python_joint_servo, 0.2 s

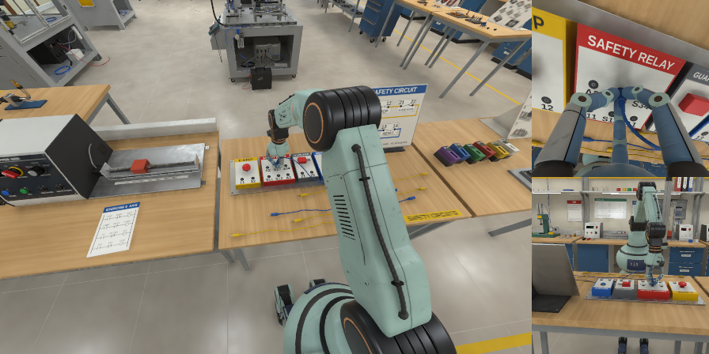R joints -7 45 79 -1 48 112, 577 71 69, 1 0 -100, -25 -97 0, 7, tips 0 -10 146, 10 5 146, -12 5 146. Torso joints 275. Base. Camera 44 200 715, 58 -8 -81, -14 -99 0
arm.servo_j([-0.120, 0.778, 1.373, -0.026, 0.842, 1.954])
arm.gripper.move(0.007)
arm.move_thumb(0.000, -0.010, 0.146)
arm.move_index(0.010, 0.005, 0.146)
arm.move_middle(-0.012, 0.005, 0.146)
torso.move(0.275)
base.move(0.000, 0.000, 0.000)

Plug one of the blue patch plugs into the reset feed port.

arm.servo_j([-0.120, 0.771, 1.374, -0.025, 0.850, 1.954])
arm.gripper.move(0.009)
arm.move_thumb(0.000, -0.011, 0.146)
arm.move_index(0.012, 0.007, 0.146)
arm.move_middle(-0.013, 0.006, 0.146)
